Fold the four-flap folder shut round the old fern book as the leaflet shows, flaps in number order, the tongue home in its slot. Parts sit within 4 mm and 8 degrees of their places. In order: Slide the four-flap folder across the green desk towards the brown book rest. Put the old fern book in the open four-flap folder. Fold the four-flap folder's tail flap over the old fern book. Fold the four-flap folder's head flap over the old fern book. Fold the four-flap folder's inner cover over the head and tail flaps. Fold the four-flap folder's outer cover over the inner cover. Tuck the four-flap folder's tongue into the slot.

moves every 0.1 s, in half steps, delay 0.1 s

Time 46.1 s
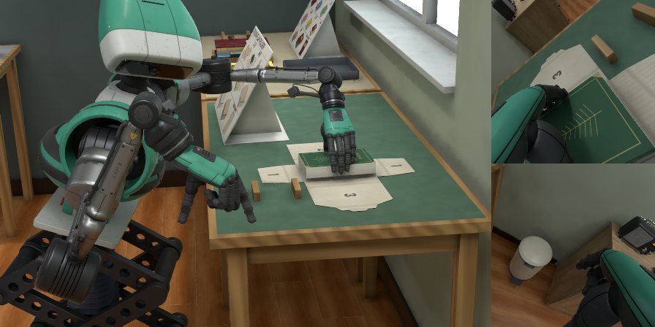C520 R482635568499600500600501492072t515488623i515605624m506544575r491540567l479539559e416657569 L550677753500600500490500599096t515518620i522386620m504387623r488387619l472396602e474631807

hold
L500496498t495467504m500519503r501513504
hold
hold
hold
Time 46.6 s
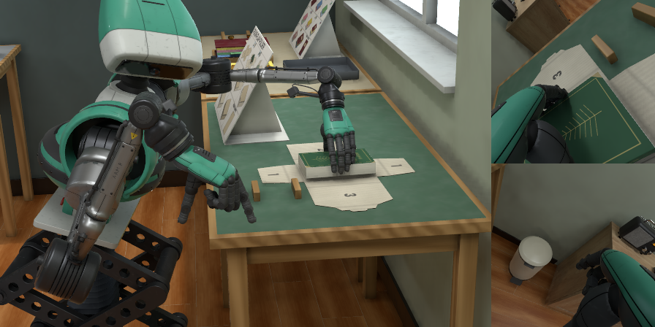C520 R482635568499600500600501492072t515488623i515605624m506544575r491540567l479539559e416657569 L550677753500600500490500599096t515519620i522387620m504388623r488388619l472397603e473631807

hold
Lt496467504i499530507m500517502r501513504
hold
hold
Lr501515504
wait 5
Lt497467504i499531507l501500500
hold
hold
hold
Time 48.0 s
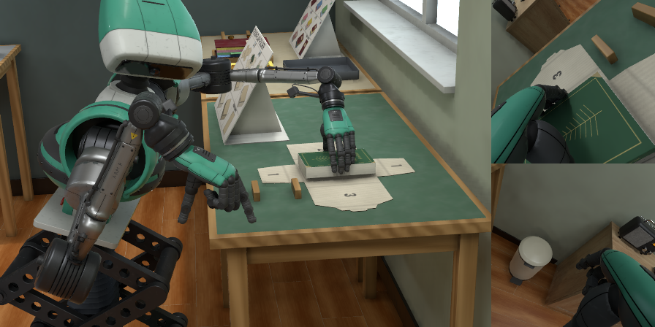C520 R482635568499600500600501492072t515488623i515605624m506544575r491540567l479539559e416657569 L550677753500600500490500599096t516519620i521387620m504389623r488389620l472397603e473631807

hold
L497500505
L496504509
L497506507
L498506502
L498504500
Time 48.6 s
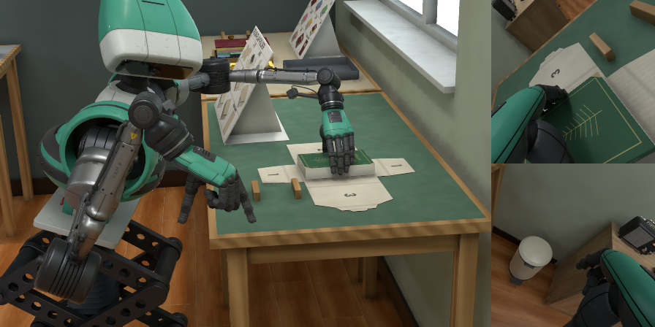C520 R482635568499600500600501492072t515488623i515605624m506544575r491540567l479539559e416657569 L549679754500600500490500599096t516519620i521387620m504389623r488389620l472397603e473632807

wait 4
Lt496477504i500522506m501512502r501510503
Lt499493502i500506503m500504501r500503501
Lt500501500i500499500m500499500r500499500l500499500
L500498500t500502499i500499499m500499499r500499499l500498499
L500496500t500502498i500500499m500499498r500499499l500498498
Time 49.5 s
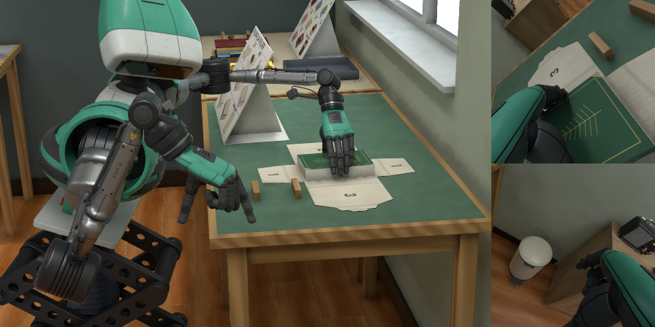C520 R482635568499600500600501492072t515488623i515605624m506544575r491540567l479539559e416657569 L549679754500600501490499599096t516521619i521384619m504387623r487387620l472396602e473632807

Lt500502498i500499499m500498498r500498498l500496497
L498492500t500504496i500495496m500494495r501496497l500491494
L498484500t500508494i500491493m500490493r500490492l499486489e498490502
L500468500i500494495m500493494r500493494e504486499
L502454500t499503497i500498498r500494495e502486500
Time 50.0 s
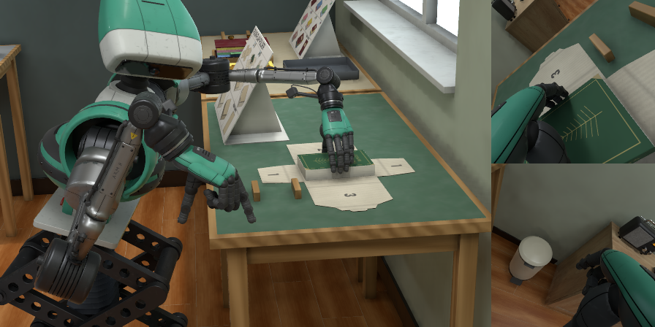C520 R482635568499600500600501492072t515488623i515605624m506544575r491540567l479539559e417658569 L549677754500600500490500599096t516527615i521380615m504381618r488382616l473389598e472631808

L500438500t499500500l499496496e502484500
L498434500l499496496e507484496
L500452500
Ll499497497
hold
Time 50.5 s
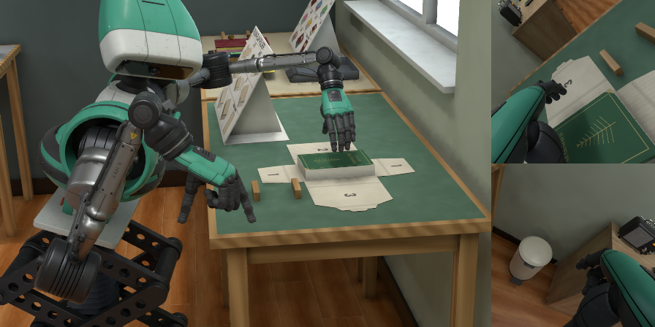C520 R482635568499600500600501492072t515488623i515605624m506544575r491540567l479539559e416657569 L549664754501600500490500599096t515529613i521378613m504377614r488376611l472383592e473627807

hold
L500498500
hold
Lt500499501i500502502m500504502r500501501
Lt500495504i498506505m500527504r499517506l500502502
